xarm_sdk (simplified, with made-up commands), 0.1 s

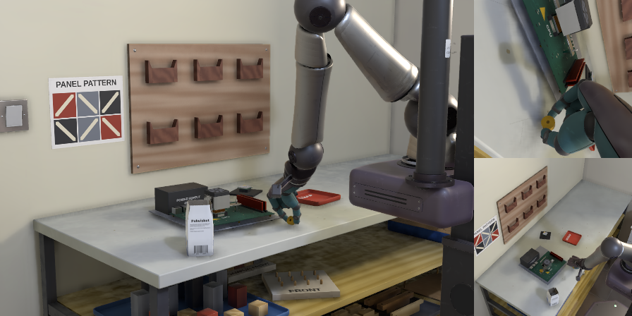R 393 112 21, 8 -47 -88, 98 19 -1, 8, tips 15 30 124, 16 62 125, 7 44 65, -10 41 57, -21 41 52. Base. Camera -819 1132 445, 81 -57 -17, -58 -82 0
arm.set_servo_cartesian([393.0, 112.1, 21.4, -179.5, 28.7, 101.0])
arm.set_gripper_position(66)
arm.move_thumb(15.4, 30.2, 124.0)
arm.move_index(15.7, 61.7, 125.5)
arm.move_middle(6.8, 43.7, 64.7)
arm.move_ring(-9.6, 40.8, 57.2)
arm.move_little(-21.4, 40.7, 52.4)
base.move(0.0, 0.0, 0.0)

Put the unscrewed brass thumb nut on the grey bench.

arm.set_servo_cartesian([394.9, 114.0, 22.4, -179.8, 16.0, 101.5])
arm.set_gripper_position(0)
arm.move_thumb(15.9, 38.8, 121.5)
arm.move_index(16.9, 53.1, 123.1)
arm.move_middle(6.8, 44.2, 63.6)
arm.move_ring(-10.1, 41.3, 56.5)
arm.move_little(-21.4, 41.6, 50.6)
base.move(0.2, -0.1, 0.0)
